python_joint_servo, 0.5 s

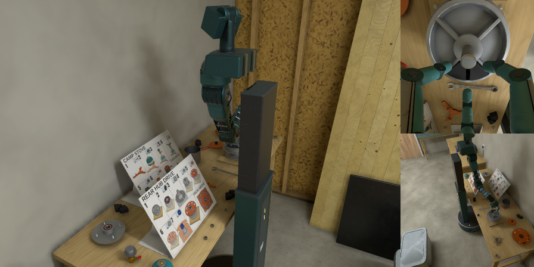R joints 85 28 78 32 -81 128, 183 -488 148, 0 0 -100, -86 51 0, 60, tips 0 -38 153, 33 19 153, -33 19 152. Torso joints 813. Base. Camera -440 1099 996, 44 -80 -42, -88 -47 -2
arm.servo_j([1.478, 0.488, 1.354, 0.558, -1.410, 2.226])
arm.gripper.move(0.060)
arm.move_thumb(0.000, -0.038, 0.153)
arm.move_index(0.033, 0.019, 0.153)
arm.move_middle(-0.033, 0.019, 0.152)
torso.move(0.813)
base.move(0.000, 0.000, 0.000)

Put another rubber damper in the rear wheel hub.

arm.servo_j([1.481, 0.516, 1.594, 0.557, -1.599, 2.343])
arm.gripper.move(0.065)
arm.move_thumb(0.000, -0.041, 0.153)
arm.move_index(0.035, 0.020, 0.153)
arm.move_middle(-0.035, 0.020, 0.153)
base.move(0.000, 0.000, 0.001)
